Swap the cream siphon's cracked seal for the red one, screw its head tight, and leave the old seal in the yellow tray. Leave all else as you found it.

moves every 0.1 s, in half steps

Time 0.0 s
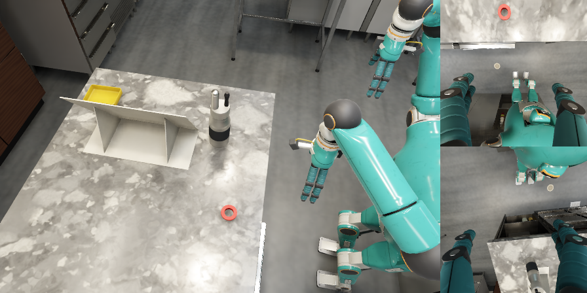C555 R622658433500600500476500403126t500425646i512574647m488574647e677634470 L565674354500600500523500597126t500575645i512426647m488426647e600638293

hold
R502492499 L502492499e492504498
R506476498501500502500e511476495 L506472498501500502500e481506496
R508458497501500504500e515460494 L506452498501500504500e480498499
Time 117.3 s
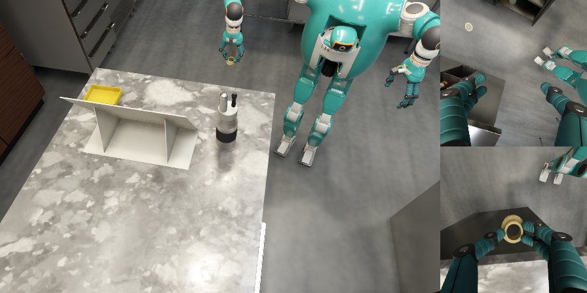C555 R517731543500600500597500475026t500477645i512522646m488519645e522686616 L665694449499600500482500598092t500555645i512446647m488446647e731667467

R414466468500506500500e491484457
R407480462500506502500e492498442
R403484454498504502500e494492432
R403490454498504502500e499492425
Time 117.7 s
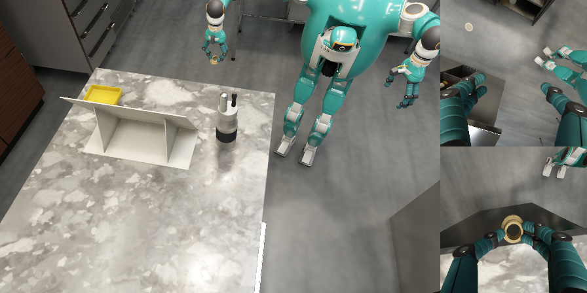C555 R497726535501600500596499471026t500477645i512522646m488519645e521683603 L665694449499600500482500598092t500555645i512446647m488446647e730668467

R405494456498504502500e501498416
R425494464499504504500
R450500475
R475496487
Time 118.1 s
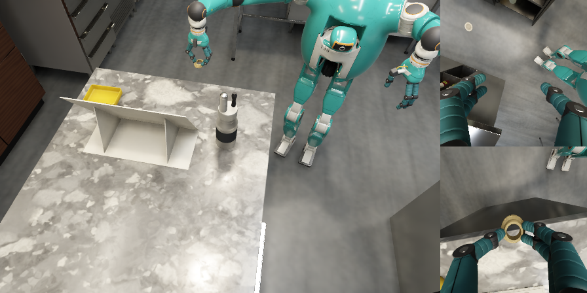C555 R481725527501600499595499468026t500477645i512522646m488519645e521682588 L665694449500600500482500598092t500555645i512446647m488446647e730668467

R491500498500500502500
hold
L500500500
R500500498
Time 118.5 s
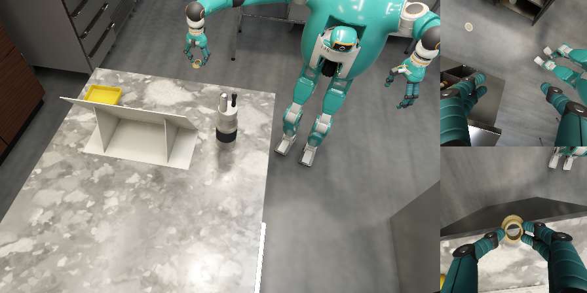C555 R480725527500600499595500468026t500477645i512522646m488519645e522682587 L665694449499600500482500598092t500555645i512446647m488446647e730668467

hold
hold
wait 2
B501498501
B502495501
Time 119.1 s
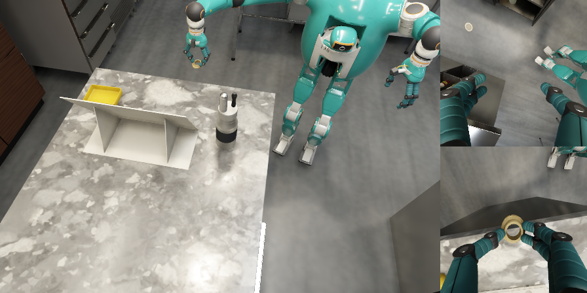C555 R480725527500600499595500468026t500477645i512522646m488519645e521682587 L665694449499600500482500598092t500555645i512446647m488446647e730668467

B503492502
B503490503
B504487504
B505484505
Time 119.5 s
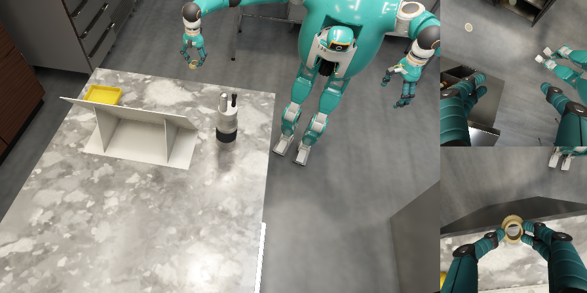C555 R476725526500600499595500469026t500477645i512522646m488519645e517682586 L662694450499600500481500598092t500555645i512446647m488446647e727668468

B507481506
B508479507
B508477508
B508474508
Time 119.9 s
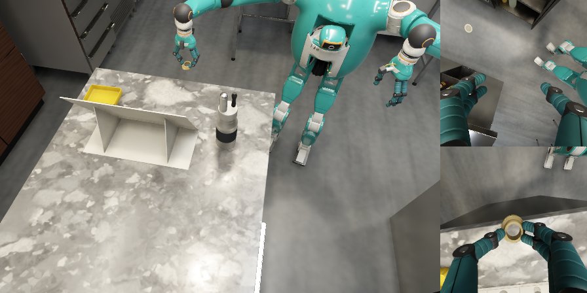C555 R467725523500600500596500471026t500477645i512522646m488519645e507682585 L654694451499600500479500598092t500555645i512446647m488446647e720668471

B509472509
B511470509
B511469510
B512467510
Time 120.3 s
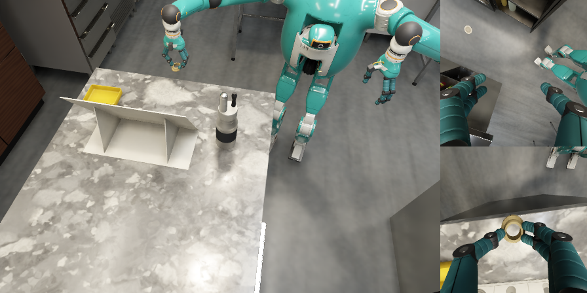C555 R455725520500600499597500474026t500477645i512522646m488519645e493682583 L644694454499600500476500597092t500555645i512446647m488446647e709668475

B512465511
B512464511
B513463512
B513462512
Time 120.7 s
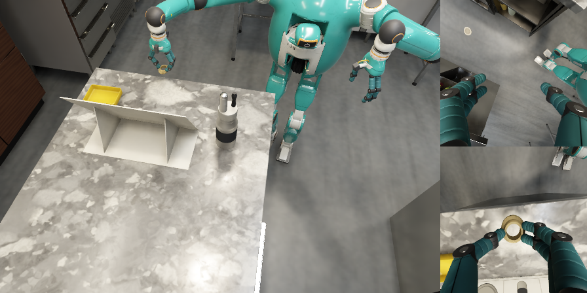C555 R441725516500600499597500477026t500477645i512522646m488519645e477682580 L632694456499600500473500596092t500555645i512446647m488446647e696668480

B513462512
B514461512
B514461512
B514461513
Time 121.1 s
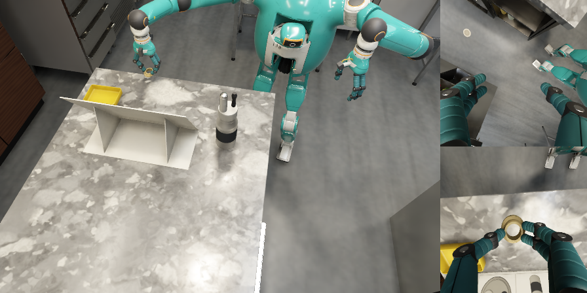C555 R425725511500600499598500481026t500477645i512522646m488519645e459682576 L619694458499600500469500595092t500555645i512446647m488446647e682668484

B514461513
B513461512
B513462512
B513463512
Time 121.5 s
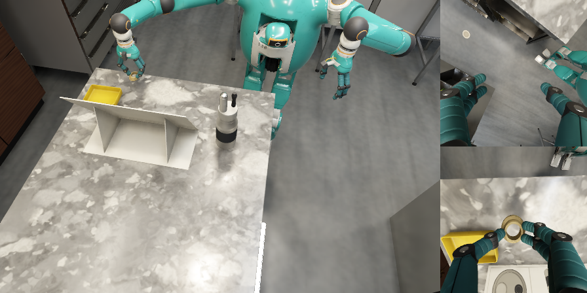C555 R410725505500600499599500485026t500477645i512522646m488519645e441682571 L606694459500600500466500594092t500555645i512446647m488446647e667668487

B512464511
B512465511
B512467511
B511468510
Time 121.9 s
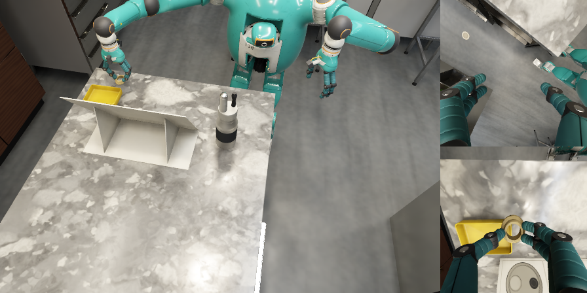C555 R397725499500600499599500488026t500477645i512522646m488519645e426682566 L594694460500600500462500593092t500555645i512446647m488446647e654668490

B510470509
B509472509
B509474508
B508476507
